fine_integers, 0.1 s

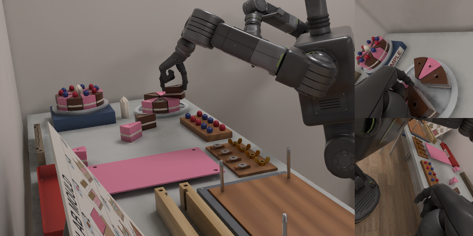R 296 -261 1012, 0 0 -100, 0 100 0, 51, tips 15 1 125, 15 92 126, 6 43 74, -10 40 66, -21 39 59. L 565 -89 953, -5 -3 -100, -100 -2 5, 43, tips 15 -8 124, 15 -87 126, 6 -45 63, -10 -43 56, -22 -42 51. Base. Camera -24 1548 1337, 32 -90 -28, -95 -32 -7
29605,-26133,101243,5,-31369,-44,5136,1528,145,12458,1500,9224,12563,617,4337,7419,-1029,4016,6641,-2125,3914,5929,56481,-8913,95295,21993,-21586,-257,4256,1534,-817,12434,1491,-8657,12559,626,-4489,6257,-1022,-4269,5566,-2198,-4203,5077,0,0,0

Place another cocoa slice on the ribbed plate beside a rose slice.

29585,-26140,101228,6,-31376,-44,5127,1530,136,12456,1510,9152,12559,619,4338,7429,-1035,4028,6563,-2085,3918,5946,56374,-8907,93176,21990,-21587,-260,2753,1609,-2096,12350,1585,-7443,12528,626,-4491,6249,-1035,-4295,5533,-2159,-4201,5078,-8,0,-2
